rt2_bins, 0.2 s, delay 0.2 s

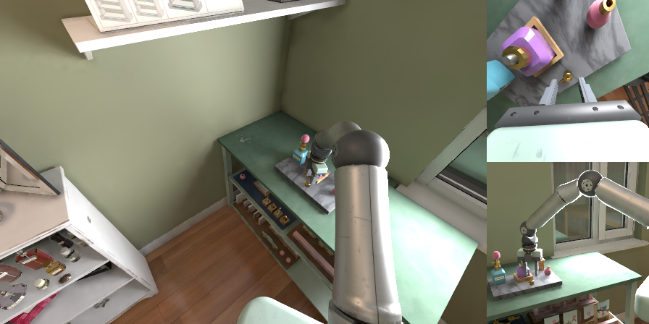R 663 133 86, 0 0 -100, -87 -49 0, 41. Base. Camera 6 182 794, 64 27 -72, 39 -92 0

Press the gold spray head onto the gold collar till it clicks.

0 128 128 120 128 128 128 213 128 128 128
